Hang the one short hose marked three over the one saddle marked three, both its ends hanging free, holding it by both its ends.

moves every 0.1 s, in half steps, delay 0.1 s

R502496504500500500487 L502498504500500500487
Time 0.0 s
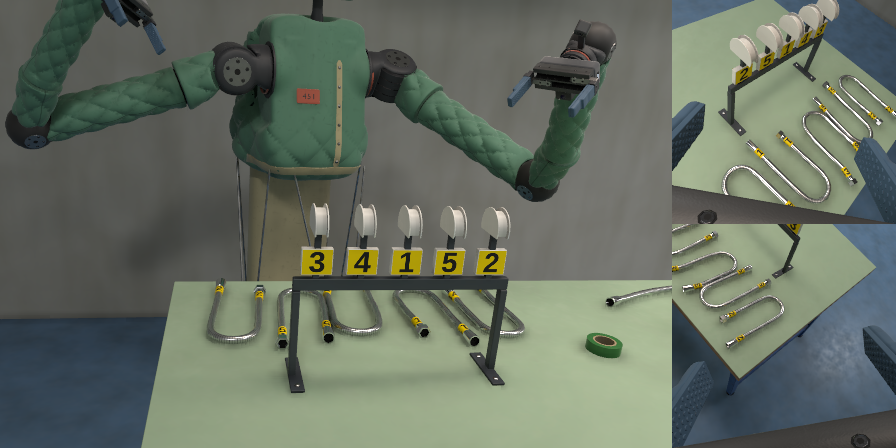C517 R405511564551565443463457418110e310571641 L596529535441555441428497569110e644587655

R508506500500502500500 L496504506
R520518497502506498474 L487516509500498500482
R532532494502510496500 L479528511500496500500
R543542488502512494484 L473538515500494500486
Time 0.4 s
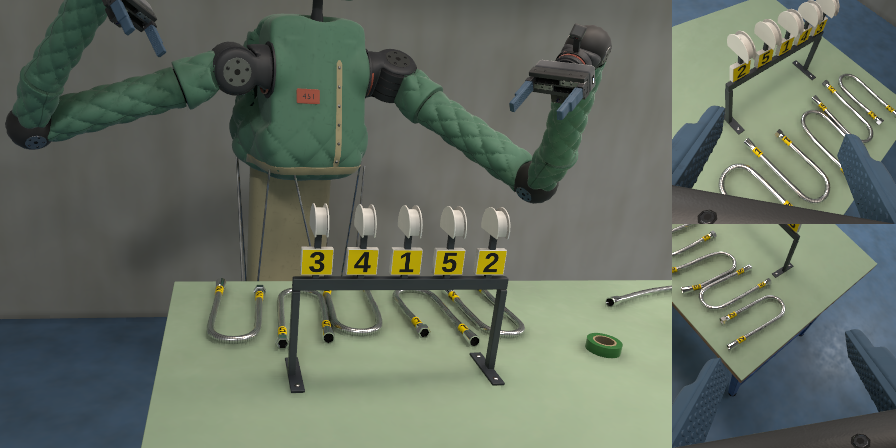C517 R409515563549565442459459419084e310572641 L593532536442555440427497568084e643590657

R553556483504516492500 L465548518500492498500
R557564479506518492487 L461552520500492498487
R561568477506518492500 L457558522502492498500e483544519
R564568473504520492500 L457558522502492500500
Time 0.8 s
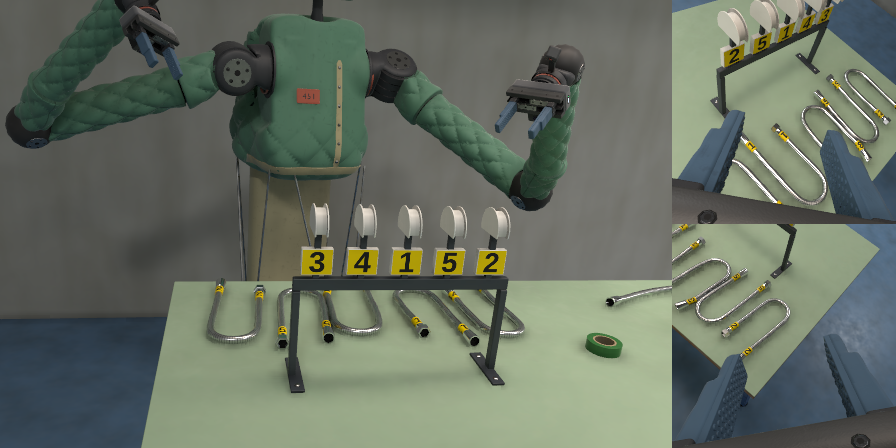C517 R421530558545565439447465423057e309569641 L585544539447556437423498563057e642598663

R547550480504514494500 L469542516500494500500
R522520493e501486486 L487518509
Re511516485
Re515524483 L500498502
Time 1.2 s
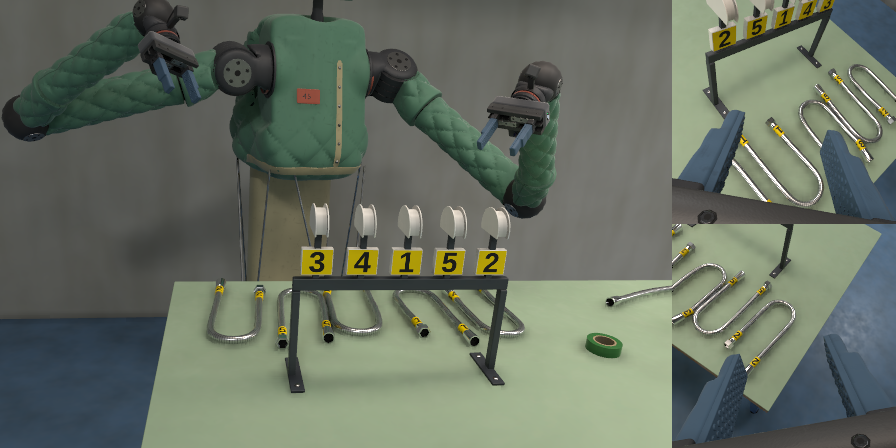C517 R427537555543565438441468426057e310568639 L581550541449556435421498561057e641602666

Re515524483
Re517526481
Re517528481
Re519528481
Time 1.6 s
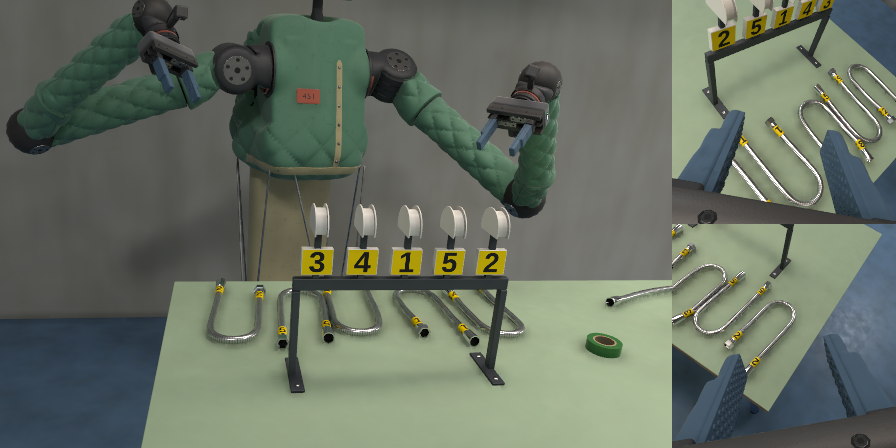C517 R427537555543565438441468426057e314575635 L580550541449557435421498561057e641602665

R502500502500502500487e521530479 L502498504500500500487
R523522491502508498500e513508479 L487516509500498500500
R549548477504514494500e501480476 L469542516502494500500
R566562471504518492500e502466468 L459556520502492498500
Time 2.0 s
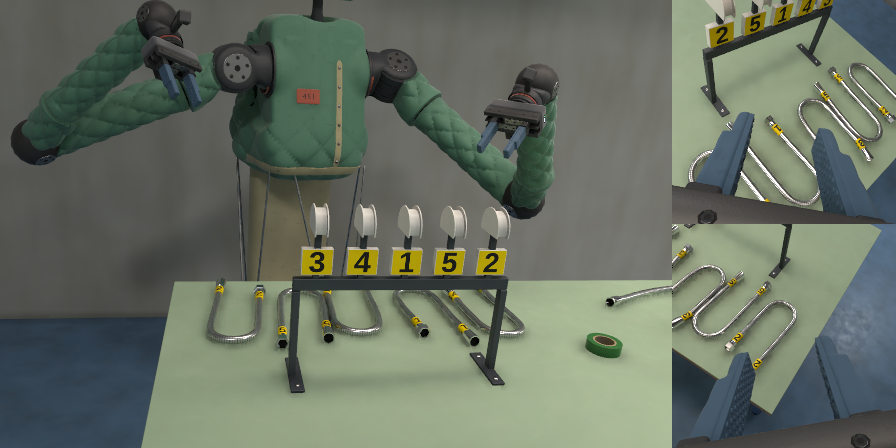C517 R432542552541565436436471429044e317578631 L577555542450557435420498559044e639605667

R568566474504518492500e512478457 L459556520500492498500
R571568480504518492500e525490447 L459554520500492498500
R571568486504518492500e543524442 L459556520500492498500
R572566494504516492500 L459556520500492500500
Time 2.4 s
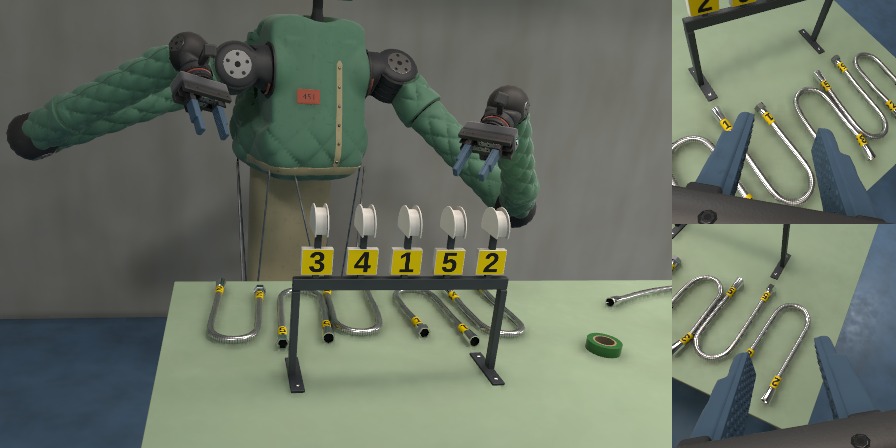C517 R447558546535566434425477438044e322576621 L568568546455558432416499554044e636613672

R572568500504516492500 L457556520502494500500
R574570506506516494500 L457558520502494498500
R571568512506516494500 L457558520500492498500
R569570516504516492500 L455560520500492500500
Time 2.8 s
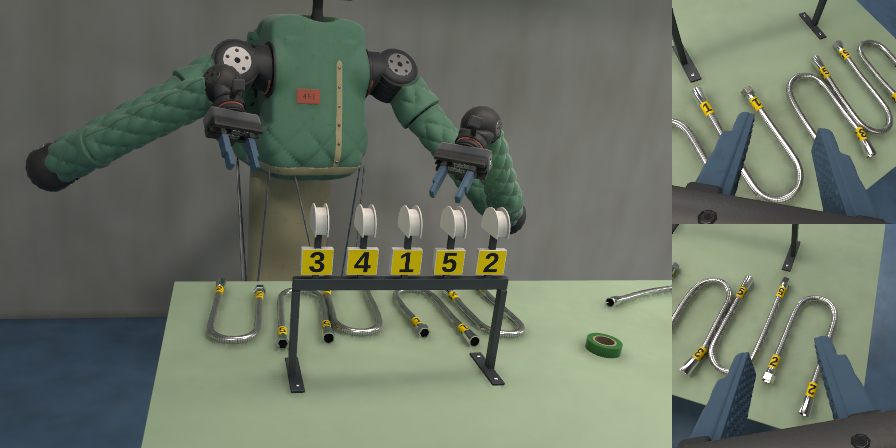C517 R463574547531567433417484446044e339595611 L558582549460559430413499550044e631621677

R565570518504516492500 L455558520500494500500e463542518
R565574518504516494500 L453562520502494498500e461542518
R563574515504516494500 L453562518502494498500
R563576511504514494500 L451564517500494500500
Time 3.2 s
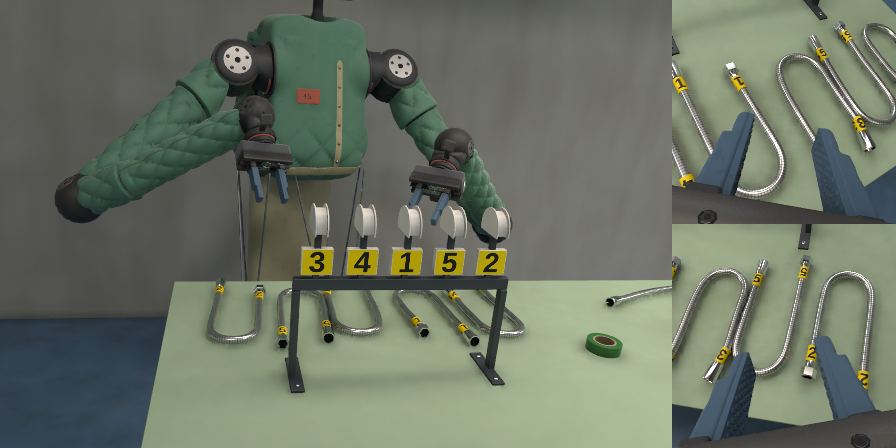C517 R477590550526568431411490456044e355613611 L547595553463560429411499545044e623630682

R564576509504514496500 L455564516500494500500
R560568507504512496500e549530491 L457558516500494498500
R552558503502510496500e509464452 L463548514500496498500
R544552498502510496500e484414421 L465544512500496500500
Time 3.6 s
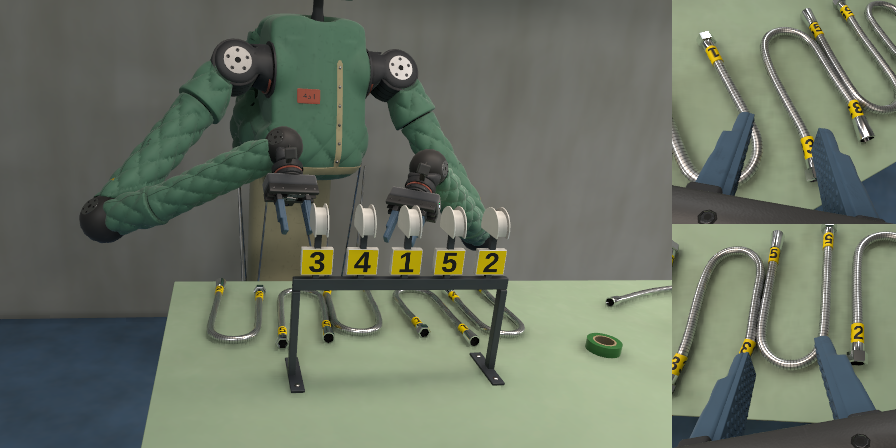C517 R490606551522569431407494465044e364617607 L538608556467561428409500542044e616637687

R544550498504508494500e491402411 L467542510500496500500
R544550498504508494500e505406414 L467542512500496500500
R542550496504508496500e520416421 L469542512502496500500
R540546496504508496500e530430433 L471540512502496500500
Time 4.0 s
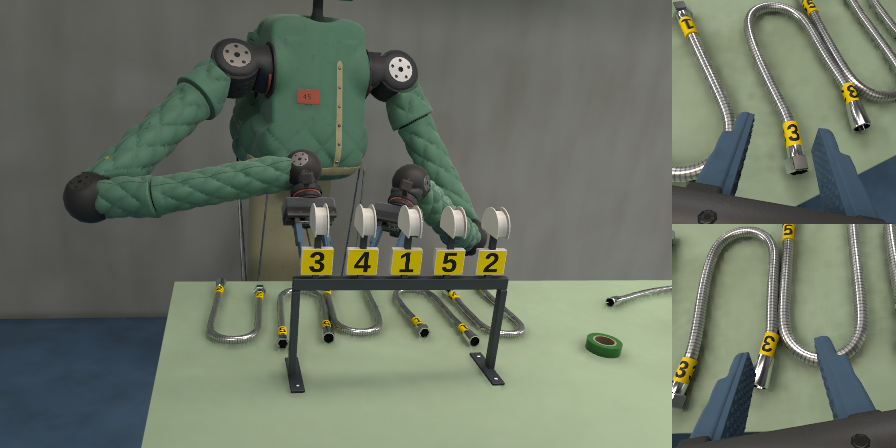C517 R500618550519570431404498471044e365598589 L531618558469561427408500539044e609643691

R534538498504506498500e533448448 L473534511
R528528502502504498500e528466461 L481524509500498498500
R520518501502504498500e521480475 L488516507
hold
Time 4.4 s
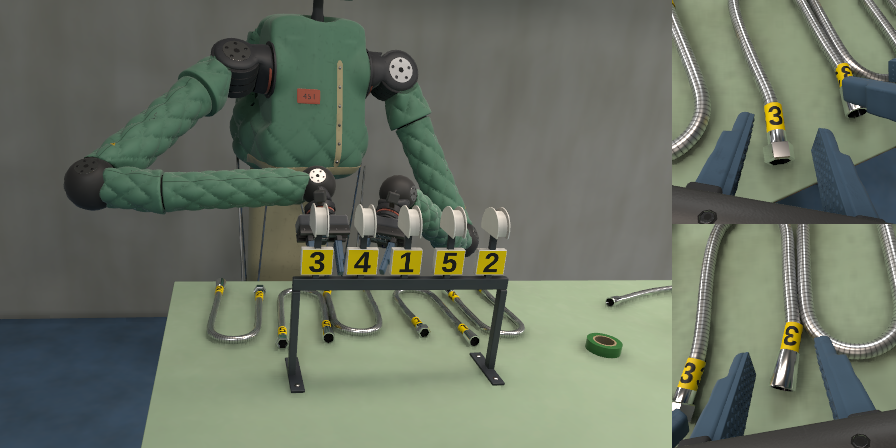C517 R505625549517571431403500476044e371590581 L526625559471562427407500537044e605646693

hold
hold
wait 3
R502494504 L502496504
R502494506 L502494504
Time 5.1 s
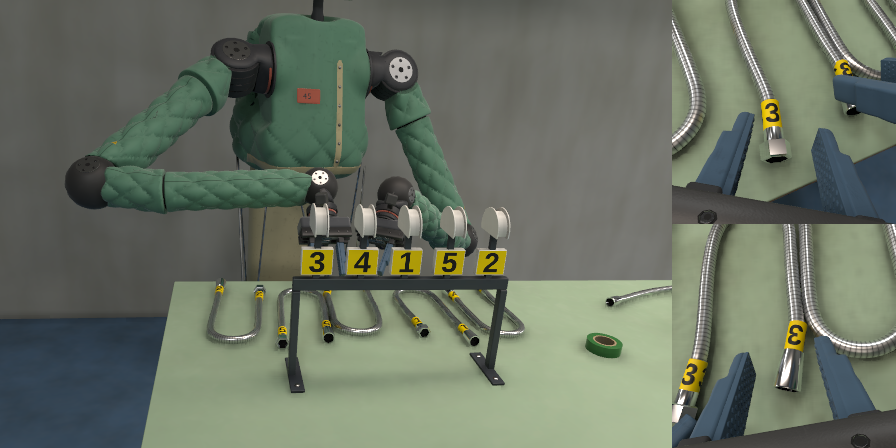C517 R506625549517571432403500476044e371590581 L526625559471562427407500537044e605646694

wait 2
L502498502
hold
R502500500 L502500500
R502504500500498500500 L500504500
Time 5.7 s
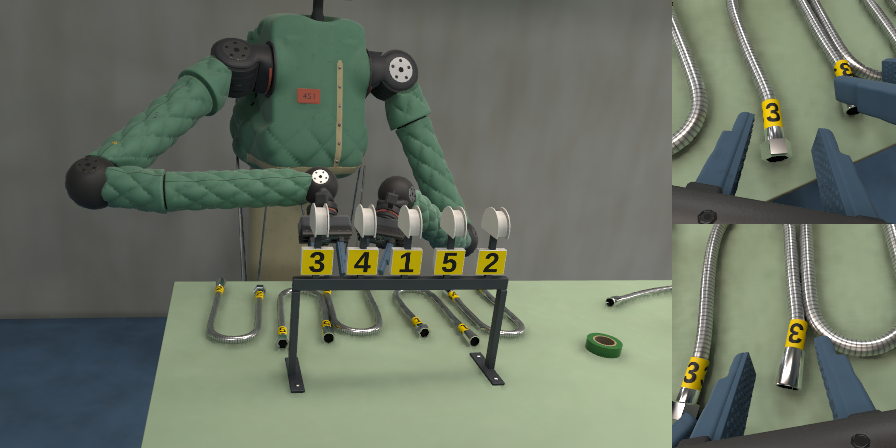C517 R506625550517571432403500476044e371590581 L526624559471562427407500537044e605646694

R502506500e500494496 L500506500
R502506500500498500500e500488492 L500506500498498502500
R502506500e500490492 L500506500
R502506500500498500500e500492494 L500506500
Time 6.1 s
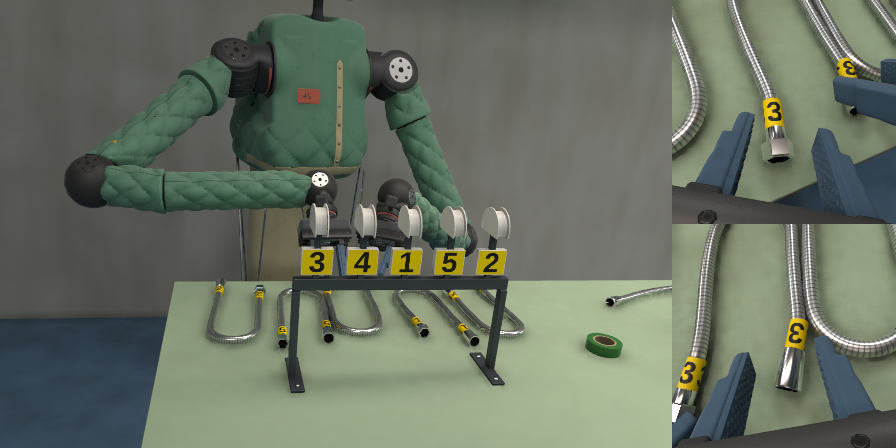C517 R506627549518571432403500474044e371588580 L526626559471561426407500537044e604647695

R502506500e502490494 L500506500
R502506502e502486492 L502508502
R502508502e505486490 L502508502
R502508502e505488490 L502508502
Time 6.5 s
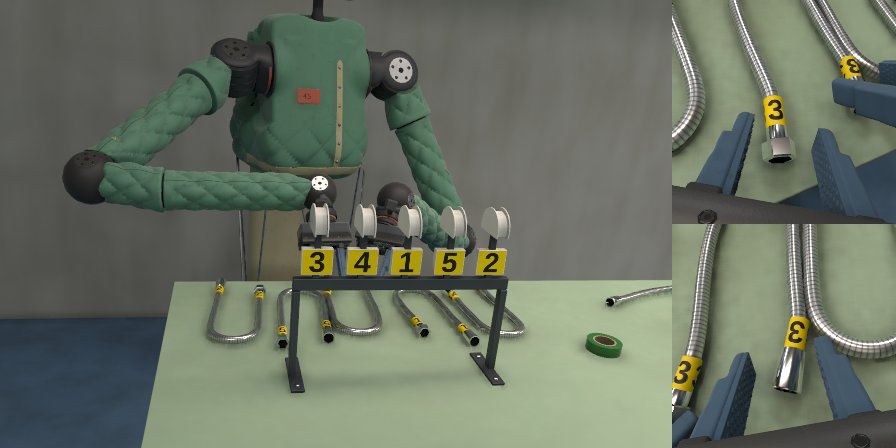C517 R506629549519571432404500474044e371585578 L526628558471561426407500536044e604647696

R500508502e505486490 L500508502
R500506502e505482488 L500508502
R500506502e505482488 L500508502
R502506502e509484488 L502506502
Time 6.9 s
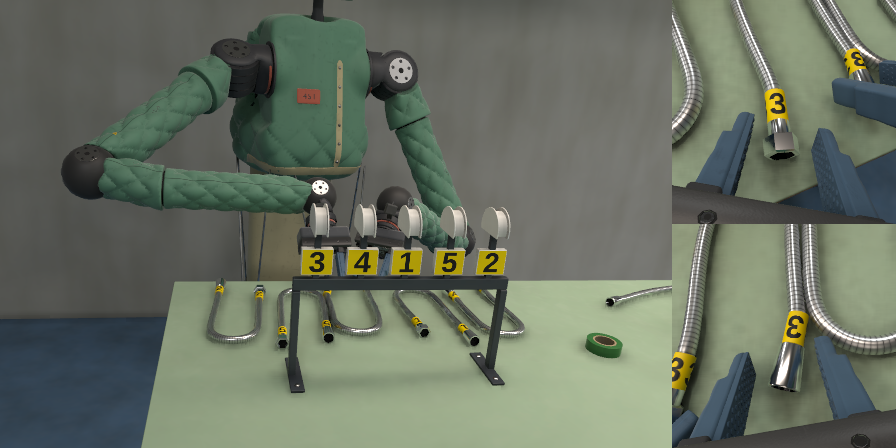C517 R506631549519571432404500474044e371581576 L526631558471561426407500537044e604647697

R502508504e507486490 L502506502
R502506502e507486490 L502506502
R500506502e505486490 L500506502
R500496502e502506502 L500498502
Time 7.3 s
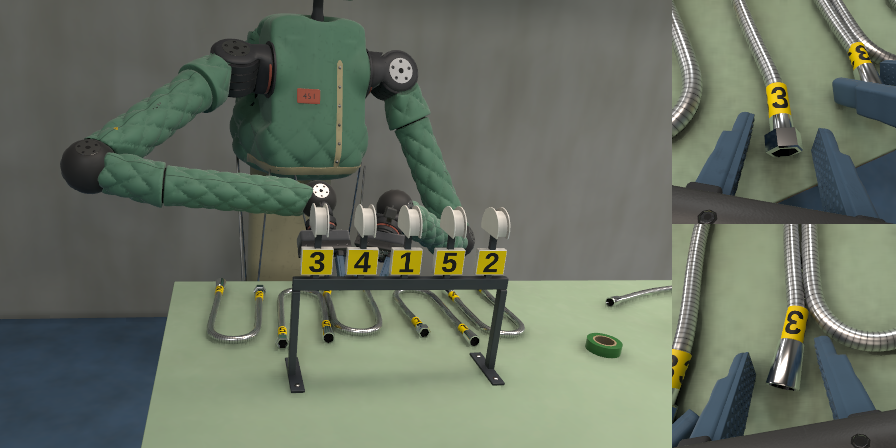C517 R506632549519571432403500474044e372578574 L526632558471561426407500537044e604648697

hold
hold
hold
hold
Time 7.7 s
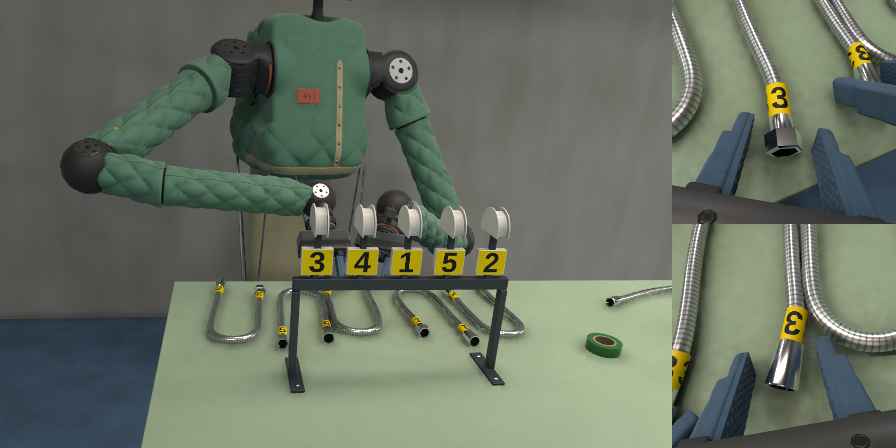C517 R506632549518571432404500474044e372579575 L526632558471561426407500536044e604647697

L502498502
R502498502498500500460 L502496502500500500460
R500496502498500500460 L502496502500500500460
R500494502500500500460 L502494502500500500460
R500496502500500500460 L502494502500500500465
L500496502
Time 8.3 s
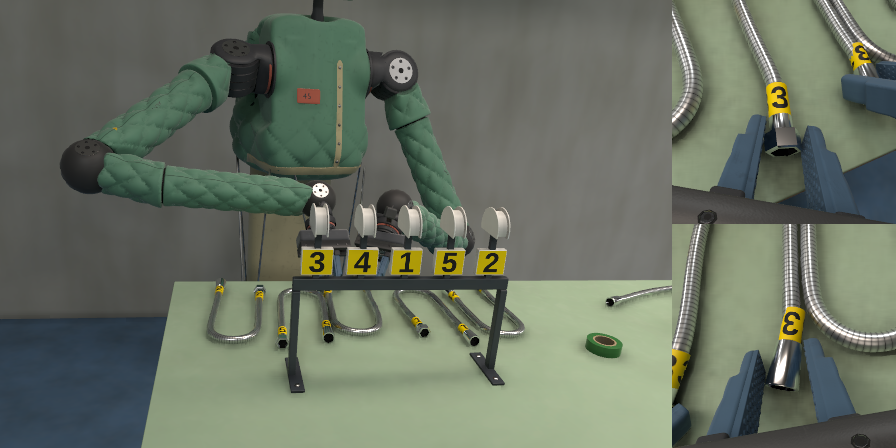C517 R506632549519571432403500474020e372579575 L526632558471561426407500536027e604647697

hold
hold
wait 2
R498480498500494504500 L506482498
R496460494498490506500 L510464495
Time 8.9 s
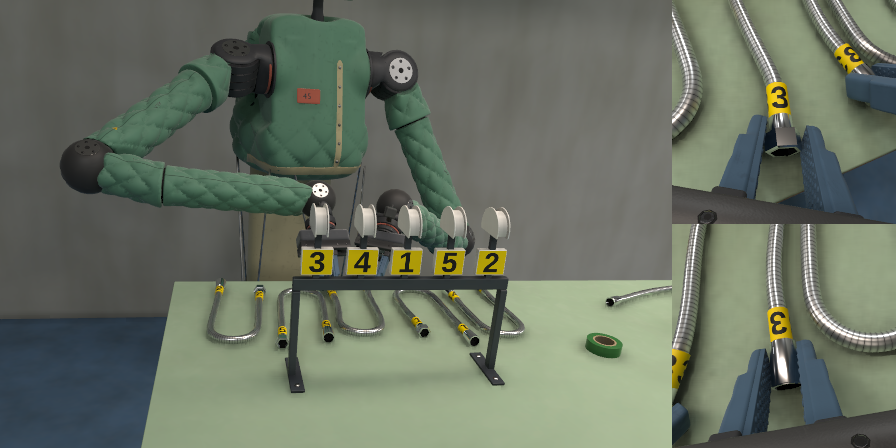C517 R506632549519571432404500473020e371578575 L526632558471561426407500536026e604647696

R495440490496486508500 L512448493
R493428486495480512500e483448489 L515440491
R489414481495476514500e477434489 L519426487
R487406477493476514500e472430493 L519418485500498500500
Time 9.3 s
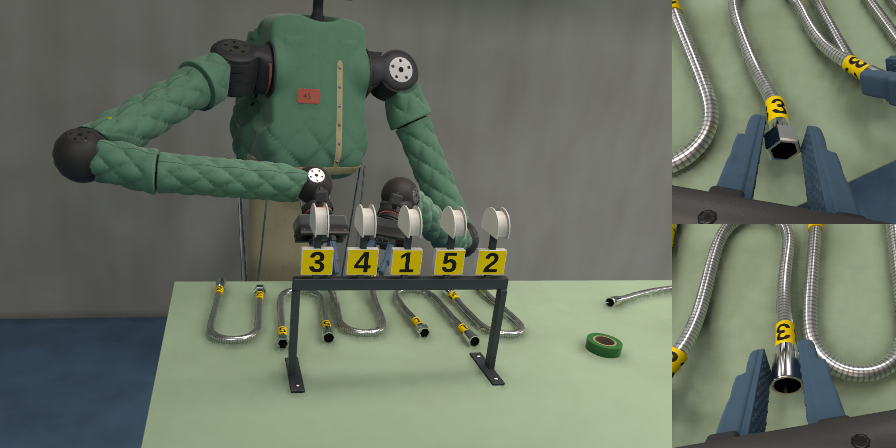C517 R504619546522570432408492461022e366567573 L529620556471561426407500536028e607643689

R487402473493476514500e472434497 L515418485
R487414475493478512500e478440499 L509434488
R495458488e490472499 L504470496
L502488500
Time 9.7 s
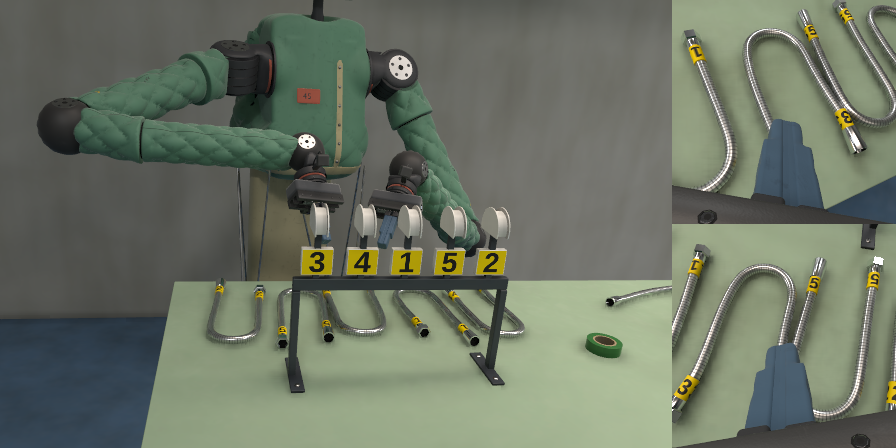C517 R501601540527569433417482447000e361555573 L532606552472561426407500536000e608639680

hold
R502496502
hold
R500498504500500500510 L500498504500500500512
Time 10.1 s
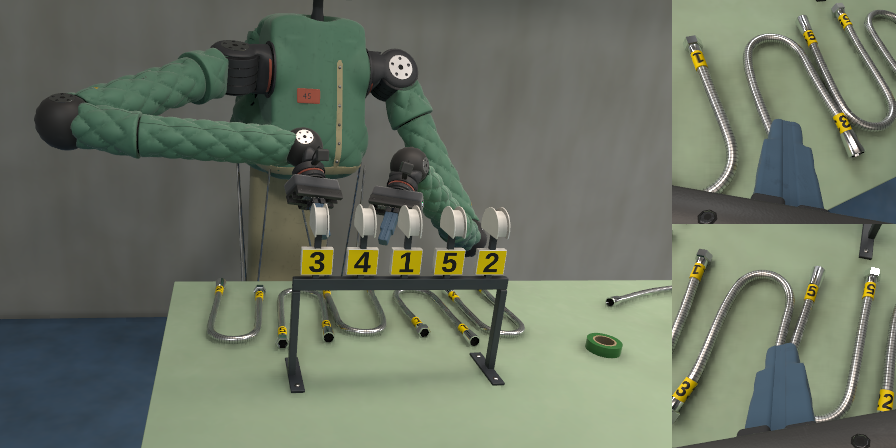C517 R501600539527569433417482447000e361555573 L532605552472561426407500536000e608639680

R502510508500506498500 L500506508
R505524514502512494515 L497518510502498500525
R509540521502518492500 L495530514504496498500
R509550523503524490510 L493540518504496498518
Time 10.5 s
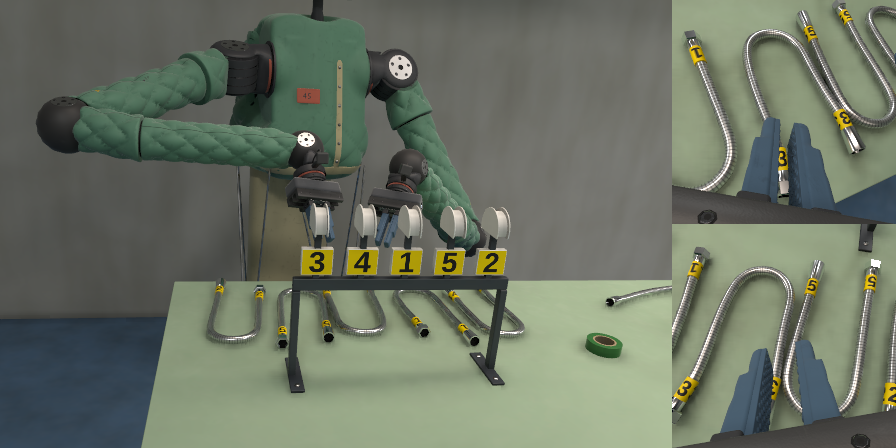C517 R502604541525569432413485452019e364560573 L531608554473562427406500535025e607641682

R509558526503526488500e532552498 L491546520504496498500
R508560528503526486505e532552500 L491548522506496498506
R509556526505526488500 L491544520
R509546523503522490500 L493534516504498498500
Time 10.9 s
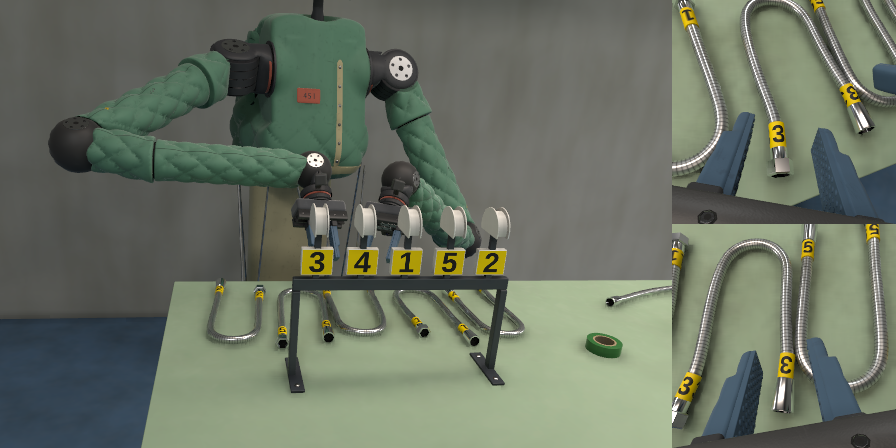C517 R504617547518569430405495470034e370572573 L529619557476565428405500532043e605644688

R507532516502516492500 L495524512
R503522512502510496500 L498516508502498500500
R502510508500506498500 L500508506
hold
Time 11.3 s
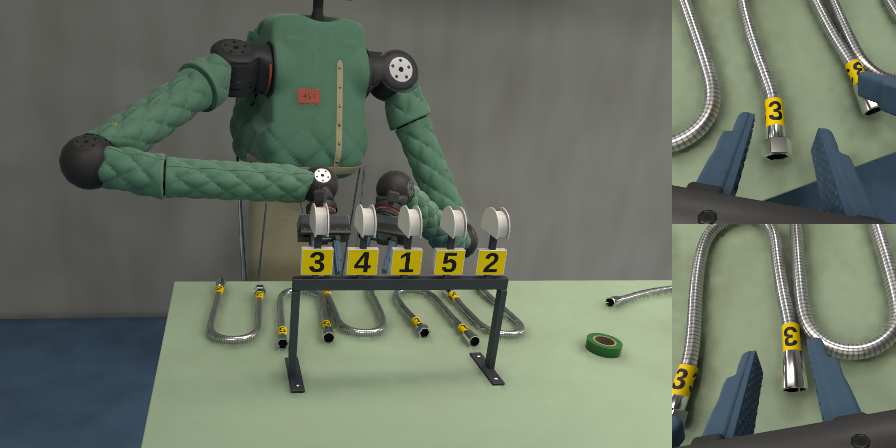C517 R505624549514570430402500480034e373577574 L528624559477567429405500531043e604645690

R502496502
hold
hold
R502500500 L500500500
R502504498 L500504498498500500500
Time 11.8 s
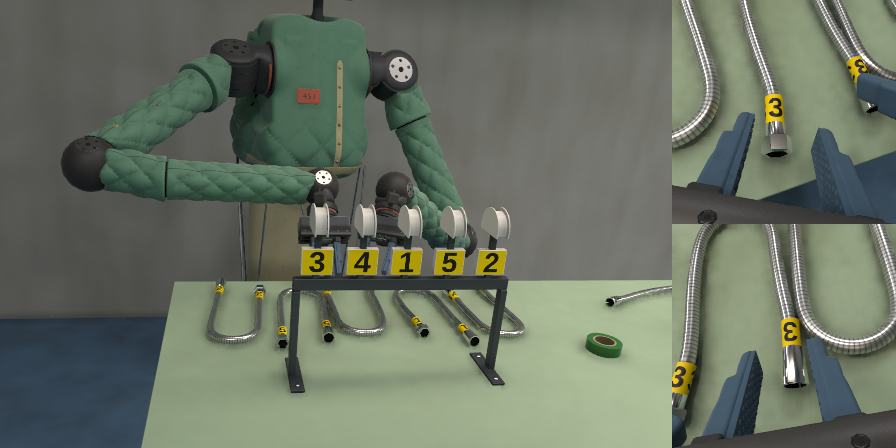C517 R505625549514570429402500481034e373577574 L528625559477567429405500531043e604645690

R502506498 L500506498
R502506498 L500506498498502500500
R502506498500498500500 L500506498
R502506500 L500506498498502500500
